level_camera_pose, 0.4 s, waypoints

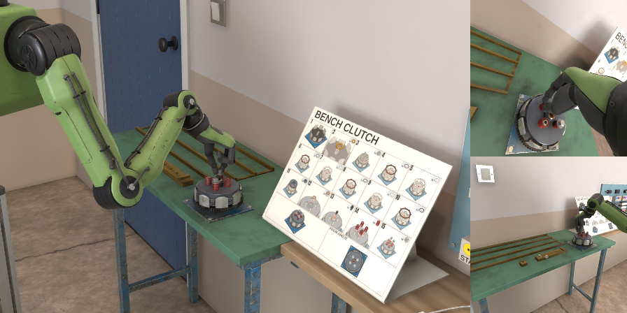R -36 745 1647, 0 100 1, 97 0 24, 0, tips 14 37 125, 22 54 126, 7 45 70, -10 41 62. Base. Camera 844, 0 40 92, 100 -1 0
R491686662500600501597500524000t500500500i500500500m500500500r500500500 B500500500

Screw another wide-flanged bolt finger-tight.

R491686661500600501597500524000t508517493i498485493m500500499
